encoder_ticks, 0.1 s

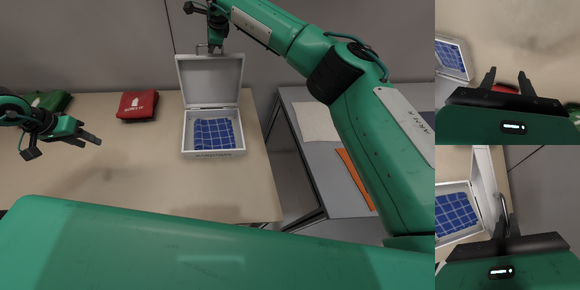R joints 92 -5 -79 46 -107 71 -50, 804 134 1145, 43 25 -87, 87 16 47, 10. L joints 55 106 -66 130 -87 59 -144, 387 470 1023, 25 -16 -96, -16 97 -20, 51. Torso joints 693. Base. Head 8 55. Camera 127 13 1473, 56 8 -82, 14 -99 0
3096,1990,1148,2577,834,2857,1474,10,2676,3254,1291,3527,1053,2723,405,51,693,0,0,2048,2138,2674

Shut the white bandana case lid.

3096,2036,1141,2690,823,2874,1544,7,2675,3255,1290,3527,1053,2721,405,51,693,0,0,2048,2138,2673
